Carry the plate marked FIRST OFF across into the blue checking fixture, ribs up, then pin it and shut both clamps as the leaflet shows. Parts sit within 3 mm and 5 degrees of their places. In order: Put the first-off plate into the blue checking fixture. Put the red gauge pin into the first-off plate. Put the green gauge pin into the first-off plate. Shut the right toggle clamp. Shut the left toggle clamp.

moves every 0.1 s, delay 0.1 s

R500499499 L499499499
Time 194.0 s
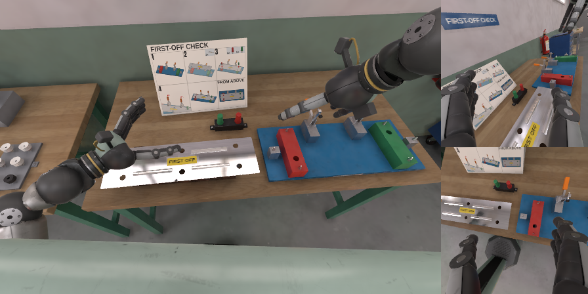C557 R555585328479590537595510531126t500425645i523574647m500574647r477574647e634526268 L459599328572507569563534430126t500576645i523426647m500426647r477426647e414629215

L496500502500498501500t500496500i500504500m500504500r500504500
L491502507500495503500t500492500i500508500m500508500r500508500
L482504517500489507500t500490500i500510500m500510500r500510500
L471507528500483510500t500490500i500510500m500510500r500510500
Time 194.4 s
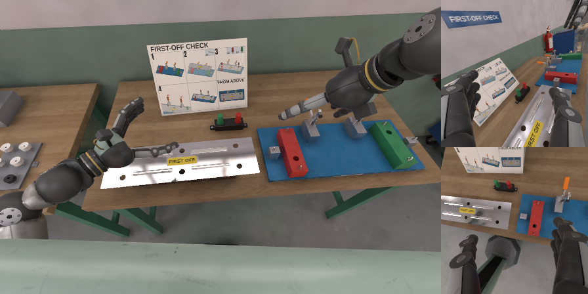C557 R555585328479590537595510531126t500425645i523574647m500574647r477574647e634526268 L455600332566511574567537435117t500568645i523434647m500434647r477434647e415629216

L463510534499479513500t500491500i500510500m500510500r500510500
L459511535498477514500t500492500i500510500m500510500r500510500
L456512532497475514500t500494500i500511500m500511500r500511500
L454513529495474514500t500494500i500511500m500511500r500511500e525509521
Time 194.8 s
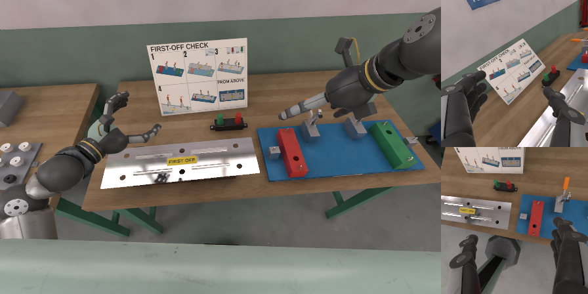C557 R555585328479590537595510531126t500425645i523574647m500574647r477574647e634526268 L438605348535523591575551458095t500559646i523447647m500447647r477447647e419632222

L454516523491475514500t500493500i500511500m500511500r500511500e526509523
L456518516488476512500t500492499i500511500m500511500r500511500
L465520508486478509500t500491499i500512500m500512500r500512500
L477521501485482506500t500491500i500512500m500512500r500512500
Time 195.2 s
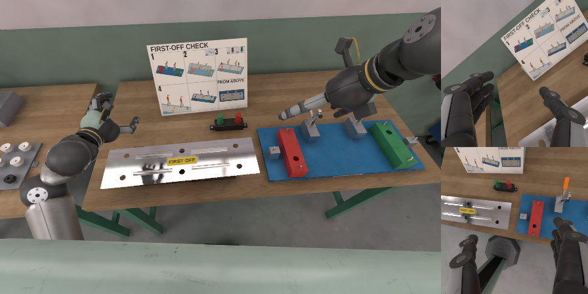C557 R555585328479590537595510531126t500425645i523574647m500574647r477574647e634526268 L419613356498540592577559476073t500551645i523460647m500460647r477460647e430635231

L491521497484488503500t500490500i500512500m500512500r500512500
L504520496485492500500t500490500i500512500m500512500r500512500
L522518497488497496500t500490500i500512500m500512500r500512500
L540515499492502492500t500490500i500506500m500506500r500506500
